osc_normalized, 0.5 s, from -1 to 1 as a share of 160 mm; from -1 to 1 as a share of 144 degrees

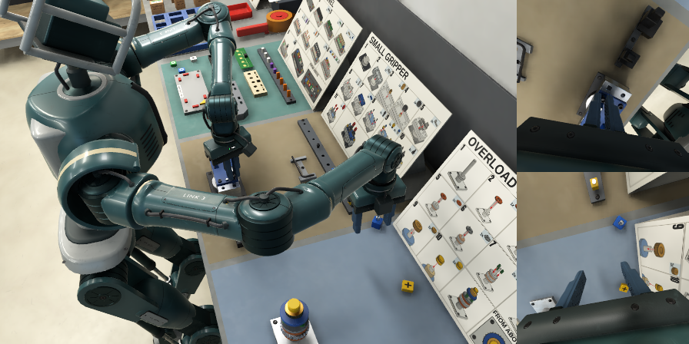R 568 -282 108, 0 -1 -100, 100 0 0, 63. L 308 -7 95, 2 1 -100, -96 -26 -2, 9. Base. Camera 200 -889 938, 14 71 -69, 96 -26 -7

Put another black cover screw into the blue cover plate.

[0.000, 0.000, 0.000, 0.000, 0.000, 0.000, -0.14, 0.001, -0.001, -0.017, 0.000, 0.000, -0.074, 1.00, 0.000, 0.000, 0.000]
